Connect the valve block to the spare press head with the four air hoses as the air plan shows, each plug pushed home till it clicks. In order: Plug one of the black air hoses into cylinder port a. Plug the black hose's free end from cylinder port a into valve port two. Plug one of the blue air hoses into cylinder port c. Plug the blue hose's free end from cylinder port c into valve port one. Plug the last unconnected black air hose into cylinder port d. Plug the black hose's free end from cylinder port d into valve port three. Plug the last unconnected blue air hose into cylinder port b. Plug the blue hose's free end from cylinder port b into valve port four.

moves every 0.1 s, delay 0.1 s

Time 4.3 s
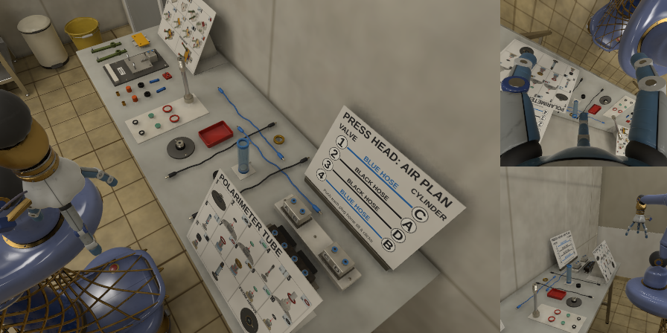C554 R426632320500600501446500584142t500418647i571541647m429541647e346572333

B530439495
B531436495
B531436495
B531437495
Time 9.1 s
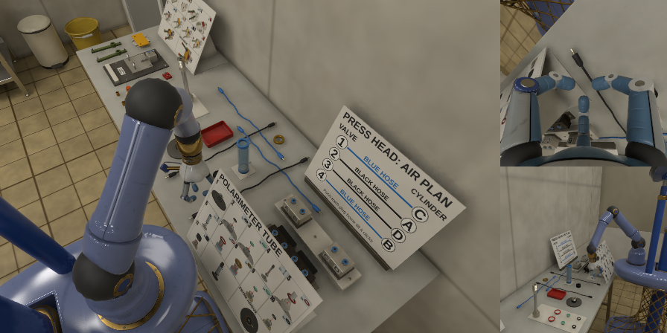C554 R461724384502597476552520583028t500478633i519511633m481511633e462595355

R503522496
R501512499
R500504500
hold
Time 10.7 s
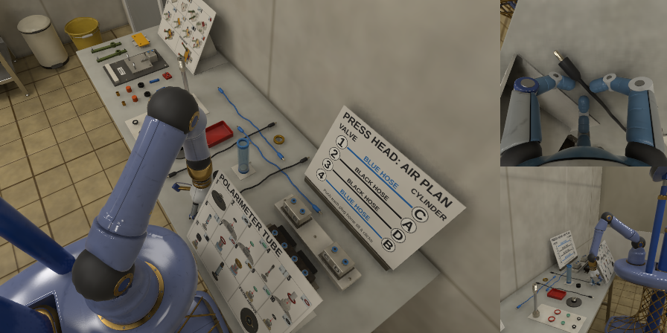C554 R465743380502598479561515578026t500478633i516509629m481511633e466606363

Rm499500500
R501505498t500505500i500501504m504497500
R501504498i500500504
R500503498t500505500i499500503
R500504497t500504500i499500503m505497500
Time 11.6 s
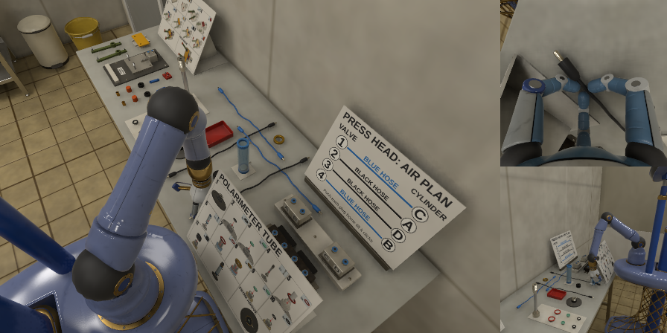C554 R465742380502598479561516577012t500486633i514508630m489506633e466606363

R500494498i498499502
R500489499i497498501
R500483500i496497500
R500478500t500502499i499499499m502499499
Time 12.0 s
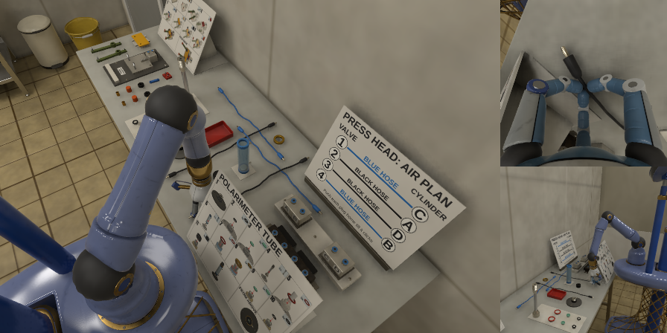C554 R465739379502597478561516577007t500490634i512507633m491505634e465604361

R500477500t500507495i493495494m509495493
R500480499t500511492i488493490m514493488
R500487500t500509494i490494492m511494491
Rt500505497i493496495m508497495
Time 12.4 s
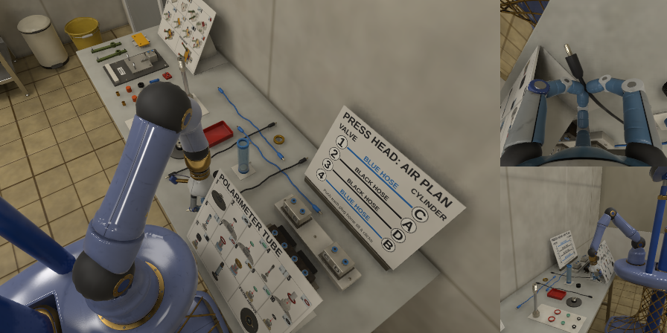C554 R465730379502597478561516577002t500493632i511506632m493502631e464598356

Rt500503498i494497497m506498497
R500500500t500502499i495498498m505499498
R500499500i496498498m504500498
Rt500501499i497498499m503500499
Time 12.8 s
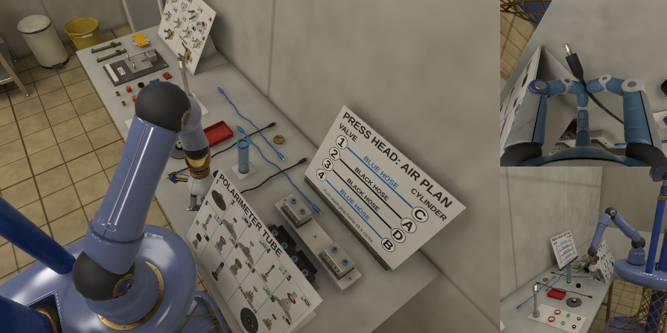C554 R465730379502597477561517577003t500493632i512507632m493502632e464597355

Ri497499499
Rt500501499i498499499m502501499
hold
Rm501501500
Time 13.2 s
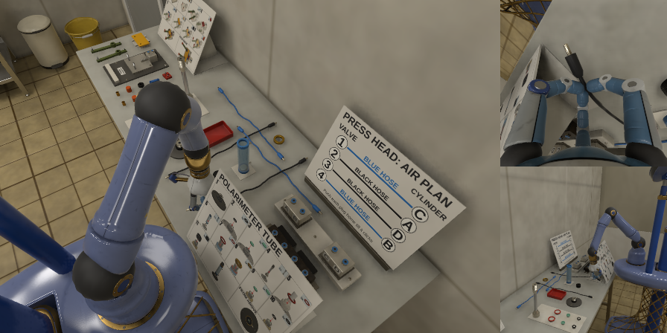C554 R465730379502597477561517577004t500492632i513507633m493502632e464597355

Rt500501500i498499500
hold
hold
hold
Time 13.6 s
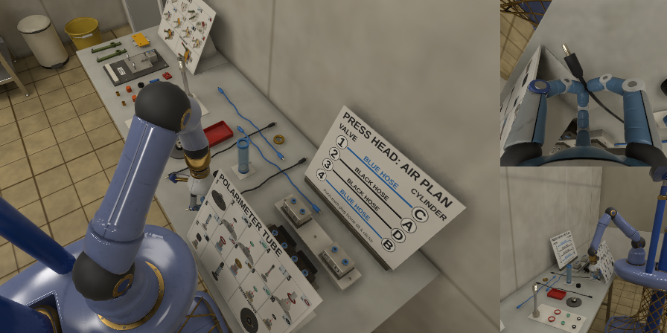C554 R465730379502597477561517577005t500492633i513507634m493503633e464597355

hold
R497479506
R494459512
R492450514
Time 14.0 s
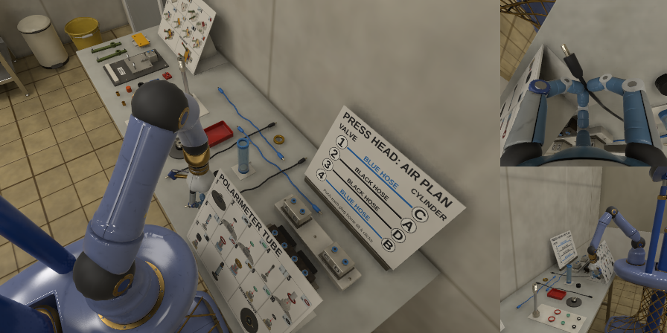C554 R465724381502597478561516577005t500492633i513507634m493503633e463595354

R493450514
R497449512
R501449509
R505448506500504499500
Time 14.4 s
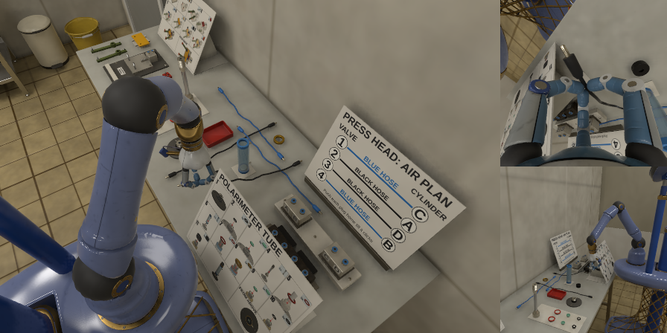C554 R462703386502598478561516577005t500492633i513507634m493503633e457585344

R508448504500509498500
R509449504499514497500
R509449504499519496500
R508448504500522495500
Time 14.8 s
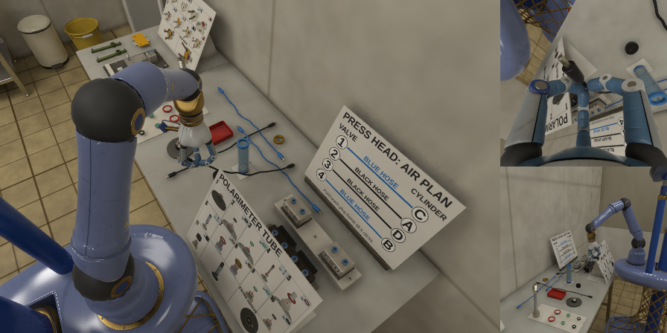C554 R465681389502598478573513567004t500492633i513507634m493504633e452579335

R509448503500522495500
R509448503499522495500
R511450503499523495500
R518455498500523495500
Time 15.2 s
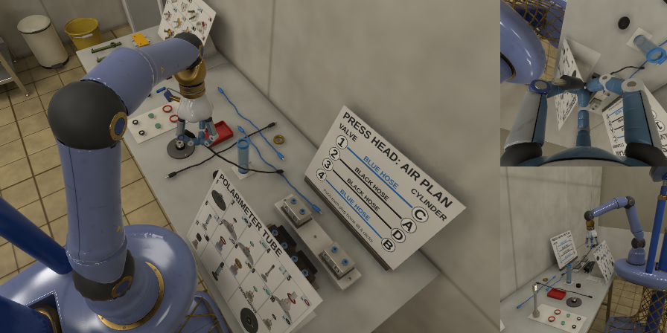C554 R469659390502598478591507540004t500492633i513507634m493504633e448576329

R527461492500522495500
R535468486500522495500
R540472483499522495500
R542473482499522495500
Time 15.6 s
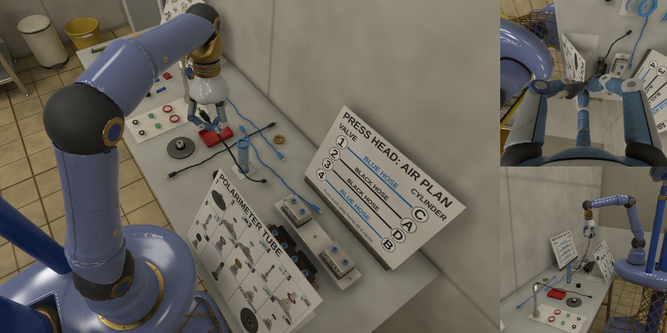C554 R481643387502598478600500509003t500492633i512506633m493504633e448575326

R542474482500522494500t500498500i497499500m499501500
R542474482500522494500i497499500
R542474482500522494500
R542474482500522495500
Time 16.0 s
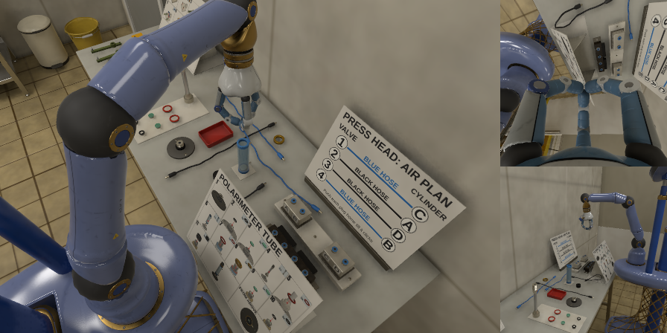C554 R499632380502598478597493476003t500491633i509505633m492505633e452576326

R541475481500521495500
R538483474500517496500
R534492466499511497500
R531497460499505498500
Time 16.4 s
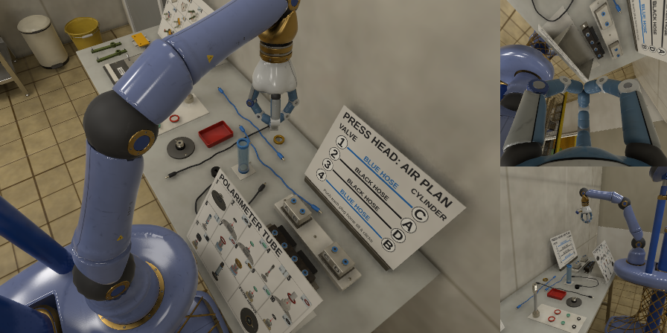C554 R516623370502598478586488451003t500490633i508505633m492505633e458578328

R530499457
R529500457
R530500456
R530500457
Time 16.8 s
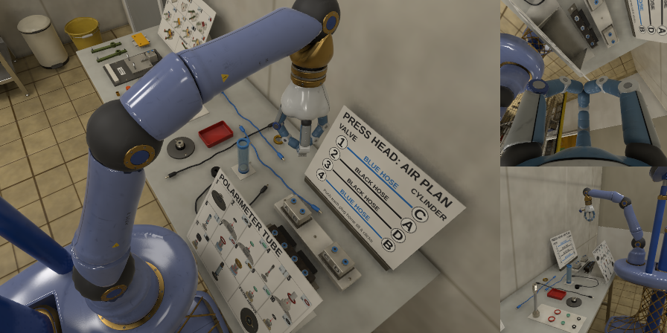C554 R529623352502597478585487449003t500490633i508505633m492505633e461578323

R529500458
R529500457
R530500457
R529501457
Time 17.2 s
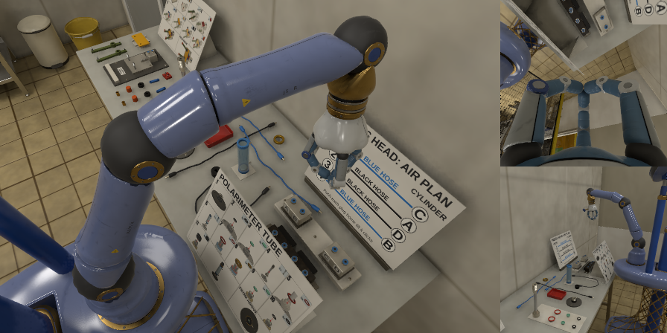C554 R542623334502597478585487449003t500490633i508505633m492505633e466579318

R528502460e520509487
R522511472
R514521486
R505533504498500499500
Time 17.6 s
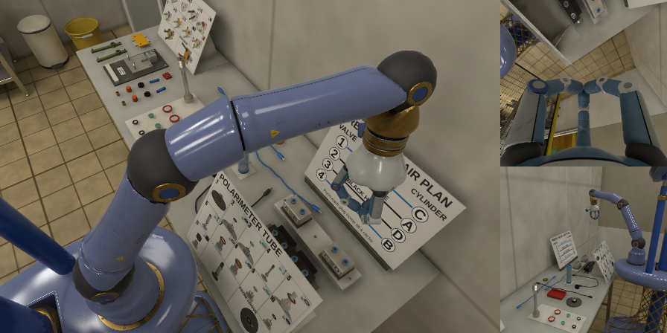C554 R553626320502597478585487449003t500490633i508505633m492505633e475582314

R499542516497500498500
R496546523494500496500
R495546524490500495500
R495544526489499494500
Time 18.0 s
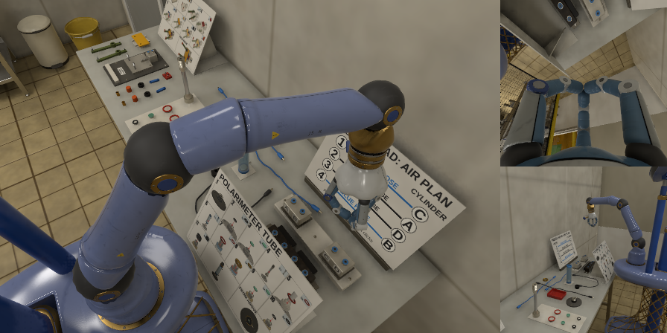C554 R552644326505595471584480450003t500490633i508505633m492505633e473582317

R495543529488499494500
R493538534488499494500
R492535538487499494500
R491532542488499494500
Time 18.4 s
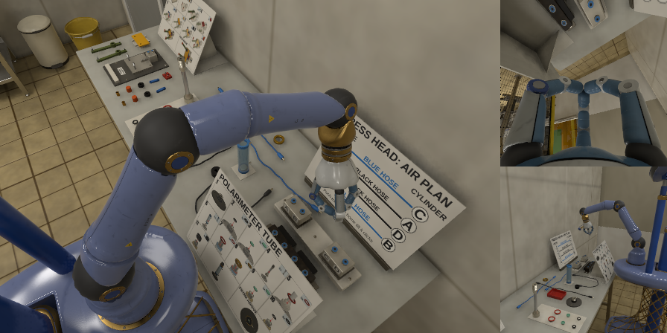C554 R550661338513588454582465456003t500490633i508505633m492505633e473585326

R491531544488499494500
R491530544488500494500
R491530543487500494500
R490531542487499494500
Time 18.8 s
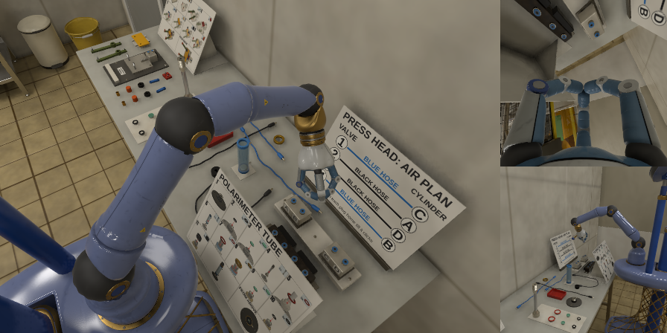C554 R546674356521577439579450464003t500490633i508505633m492505633e476595343

R489532540488499494500
R488536537488499494500
R488538532488499494500
R490538523490499495500
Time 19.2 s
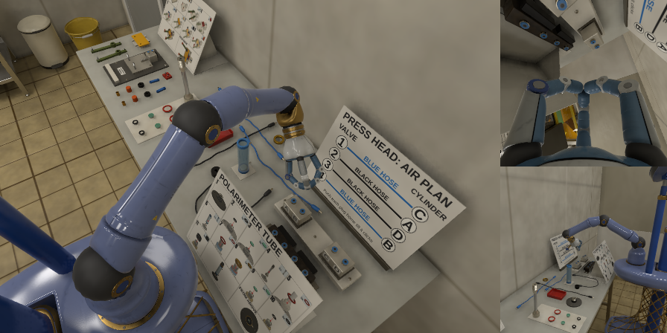C554 R541688372528562426574438475003t500490633i508505633m492505633e476613361

R493535514493499496500
R497529506496500498500
R499522502
R500512500
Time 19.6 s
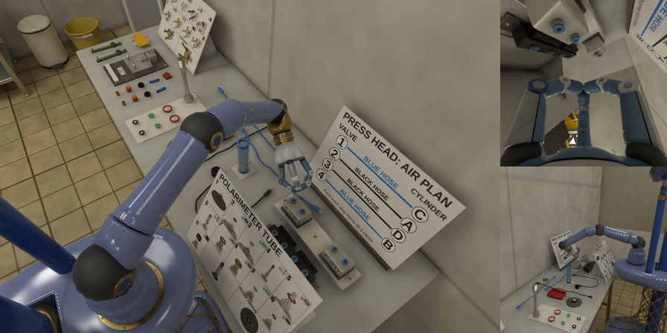C554 R539702378530553421571432482003t500490633i508505633m492505633e476630370

R500504499
hold
hold
hold
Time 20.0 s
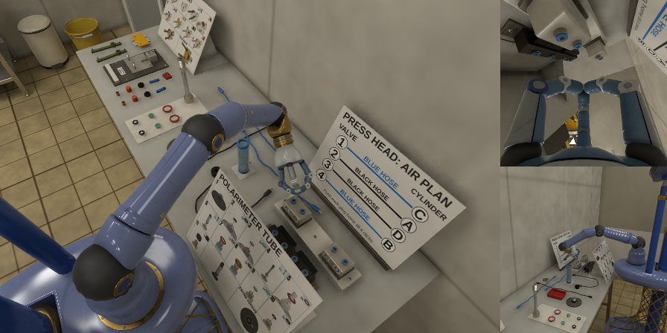C554 R539704378531553421571432481003t500490633i508505633m492505633e476632371

R483486510511499503500t500498500i502501500m498501500e495466490
R467473521522499506500t500492500i507504500m493504500
R458467524527499507500t500488500i511506500m489506500
R457470525528499508500i509505500
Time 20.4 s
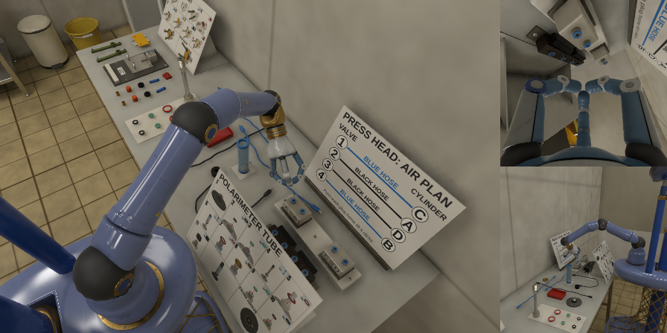C554 R530697383528570434575441470011t500486633i511507633m489507633e473619367

R456475523527499509500
R453480522527499509500t500498499
R451486520528500509500
R449492519528500509500
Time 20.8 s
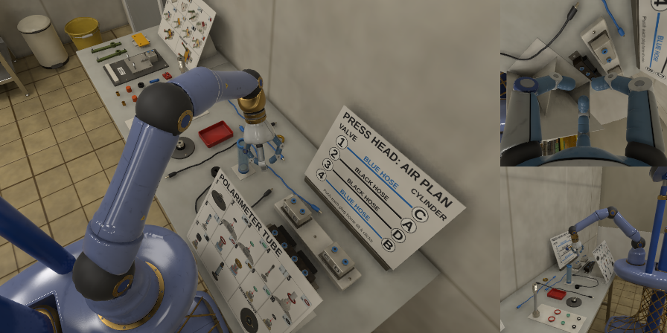C554 R510689394520592467581466453027t500478633i519511633m481511633e465596353

R447496518528499509500
R446499518526499509500
R448508516518500506500
R451518514509500503500
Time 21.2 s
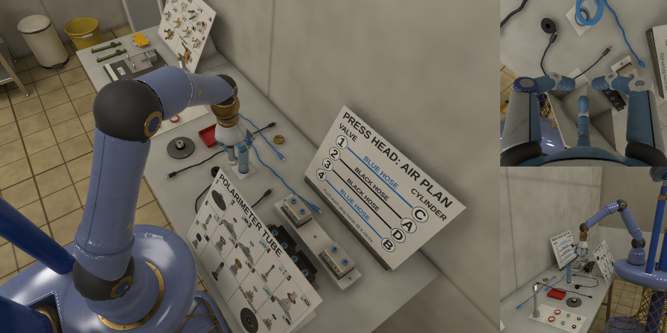C554 R488688402509600503584494446028t500478632i519511633m481511633e457582338

R452527513
R456532510
R471542506
R487549503501500501500
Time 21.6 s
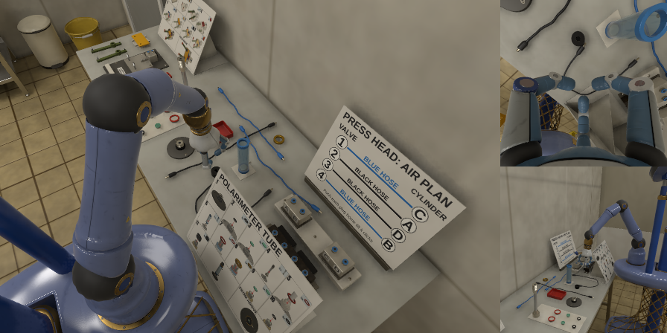C554 R469700406507599507584498446028t500478632i519511633m481511633e452582342

R497548501
R499541500
R500531500
R500522499e506512512
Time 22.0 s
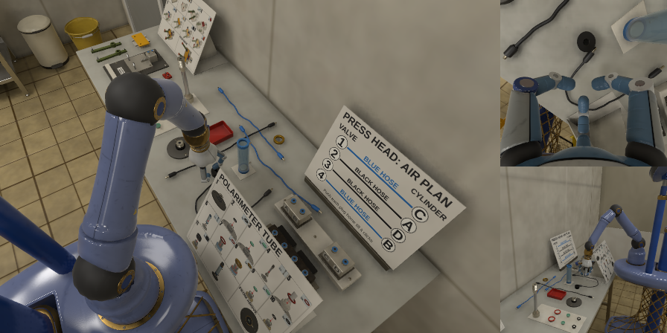C554 R467720407507599508584499446028t500478632i519511633m481511633e454591354

R501511499
hold
R500500500
hold
R500502499
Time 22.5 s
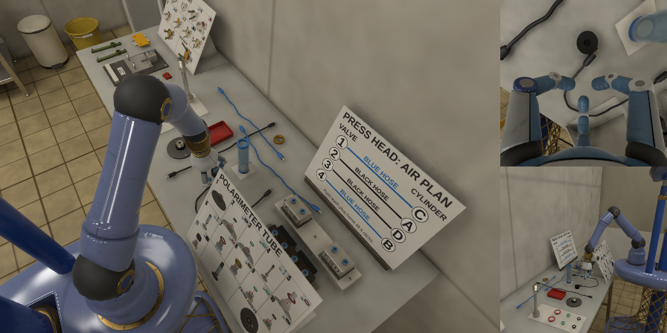C554 R467724407507599508584499446028t500478632i519511633m481511633e455594357

R500511498500502500500
R500522497500503500500
R500527497500504500500
R500525496500503500500
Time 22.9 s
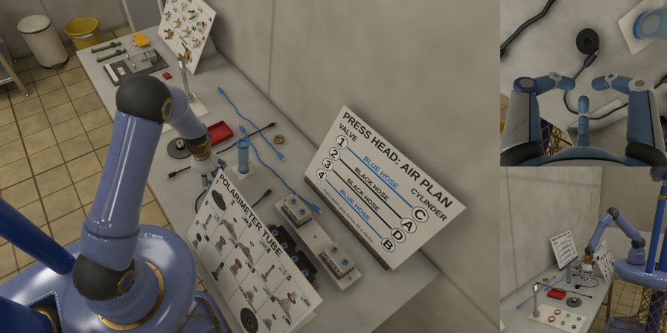C554 R467729406507599508583499444028t500478632i519511633m481511633e455597360

R500516497500502500500
hold
hold
hold
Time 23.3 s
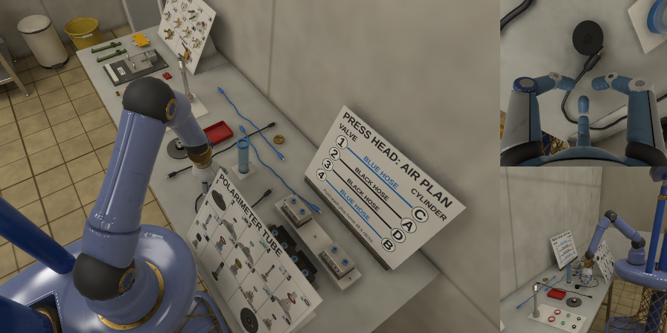C554 R467736405507599507581499441028t500478632i519511633m481511633e455601364

hold
R500507500500499500500
R501513500500498500500
R501514500
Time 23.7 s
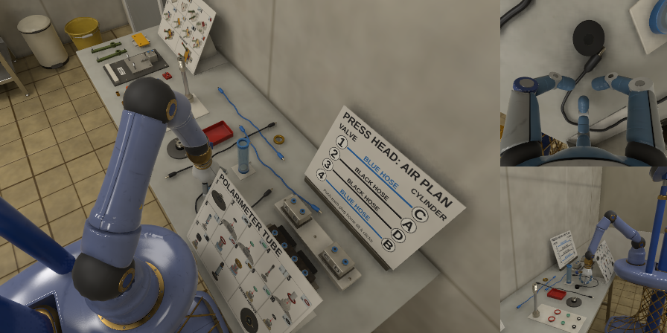C554 R467738405507599508582499442028t500478632i519511633m481511633e455602364

R500510500
R500508500
R500507500
R500505500
